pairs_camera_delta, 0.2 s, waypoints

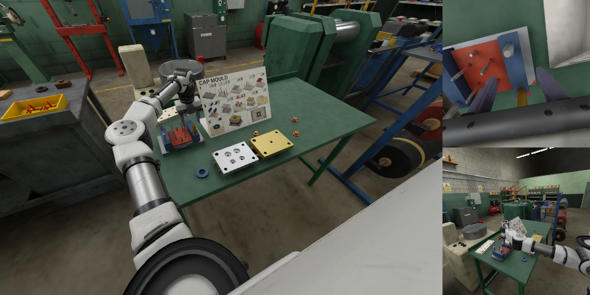R -152 -130 799, 0 68 74, 90 -32 30, 66. Base. Head -26 47. Camera 606, 0 -68 -73

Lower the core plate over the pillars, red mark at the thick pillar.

position x=+0 y=-21 z=-22 rotation rx=-0.1 ry=+0.0 rz=+0.0 grip=+4
